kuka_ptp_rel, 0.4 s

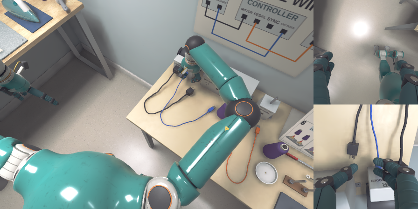R joints 126 66 -90 80 102 -83 -25, 624 -234 89, 7 0 -100, 41 91 3, 31, tips 0 -25 145, 12 23 147, -12 23 147. L joints 38 109 37 125 -48 112 -31, 304 318 247, 0 0 -100, 0 -100 0, 126, tips 0 75 145, 12 -74 147, -12 -74 147. Torso joints 338. Base. Camera 127 -234 807, 40 15 -90, 24 -97 -6

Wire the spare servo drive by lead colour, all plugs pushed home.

R: PTP_REL {A1 -0.04, A2 5.40, A3 -2.77, A4 9.31, A5 -0.77, A6 1.73, A7 10.84}
R: GRIP(43.9)
R: SET_thumb({thumb_x 0.0, thumb_y -1.1, thumb_z 0.0})
R: SET_index({index_x 0.0, index_y 1.0, index_z 0.0})
R: SET_middle({middle_x 0.0, middle_y 1.2, middle_z 0.0})
L: PTP_REL {A1 0.05, A2 0.03, A3 0.05, A4 -0.08, A5 0.05, A6 0.07, A7 -0.01}
